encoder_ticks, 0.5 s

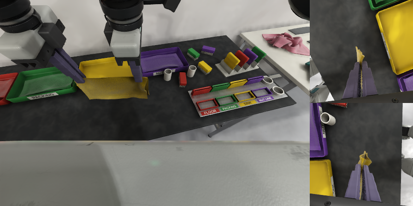R joints 108 4 -87 94 102 -93 -1, 390 55 201, 10 0 -99, -99 -2 -10, 6. L joints 105 60 -82 122 102 -101 -25, 384 245 202, 11 0 -99, 99 2 11, 5. Torso joints 363. Base. Head 0 60. Camera 137 0 465, 50 0 -87, 0 -100 0
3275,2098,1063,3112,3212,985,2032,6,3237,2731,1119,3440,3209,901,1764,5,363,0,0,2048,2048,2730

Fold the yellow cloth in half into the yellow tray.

3275,2101,1063,3114,3211,986,2032,7,3238,2726,1118,3437,3209,900,1766,4,363,7,0,2159,2048,2729
